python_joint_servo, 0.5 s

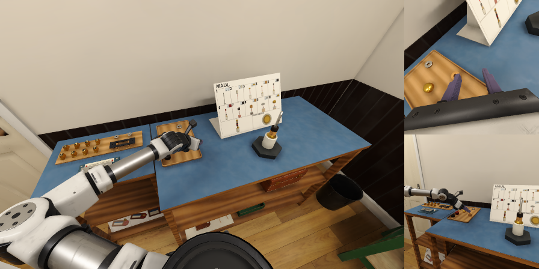R joints -92 87 101 122 121 36 -31, 750 168 92, 74 -18 -65, -23 -97 0, 48. Torso joints 686. Base. Head 13 44. Camera 250 19 632, 70 16 -69, 23 -97 0
arm.servo_j([-1.608, 1.525, 1.770, 2.132, 2.120, 0.621, -0.533])
arm.gripper.move(0.048)
torso.move(0.686)
base.move(0.000, 0.000, 0.000)
head.move(0.230, 0.767)

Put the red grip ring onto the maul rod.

arm.servo_j([-1.709, 1.635, 1.884, 1.932, 1.620, 0.398, -0.005])
head.move(0.229, 0.767)
